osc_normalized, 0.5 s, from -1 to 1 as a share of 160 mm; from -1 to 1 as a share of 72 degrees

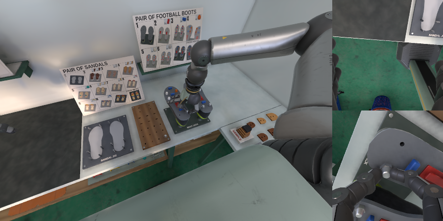R 443 -268 148, 1 1 -100, 83 56 1, 8, tips 0 -16 145, 23 104 128, 0 10 144, -23 104 128. L 453 425 332, 0 0 -100, 0 -100 0, 126, tips 0 76 145, 23 -74 147, 0 -74 147, -23 -74 147. Base. Head -21 53. Camera 124 -26 660, 56 -22 -80, -36 -93 0

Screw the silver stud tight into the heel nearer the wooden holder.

[0.002, 0.003, 0.001, 0.001, -0.002, -0.005, 0.76, 0.000, -0.028, 0.001, 0.000, 0.000, 0.000, 0.000, 0.064, 0.019, 0.000, 0.000, 0.000, 0.000, 0.000, 0.000, 0.000, 0.000, 0.000, -1.00, 0.000, 0.000, 0.000, 0.000, 0.000, 0.000, 0.000, 0.000, 0.000, 0.000, 0.000, 0.000, 0.000, 0.000, 0.000, 0.000, 0.000]
